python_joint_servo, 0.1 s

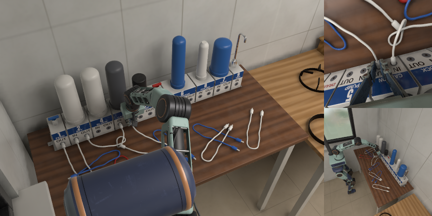R joints 25 61 29 75 -38 34 15, 720 -84 55, 32 0 -95, -1 100 0, 14. Torso joints 406. Base. Camera -308 193 1298, 62 -27 -74, -40 -92 -1
arm.servo_j([0.435, 1.061, 0.506, 1.302, -0.668, 0.597, 0.259])
arm.gripper.move(0.014)
torso.move(0.406)
base.move(0.000, 0.000, 0.000)

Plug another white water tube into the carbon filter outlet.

arm.servo_j([0.436, 1.055, 0.505, 1.313, -0.671, 0.581, 0.264])
arm.gripper.move(0.000)
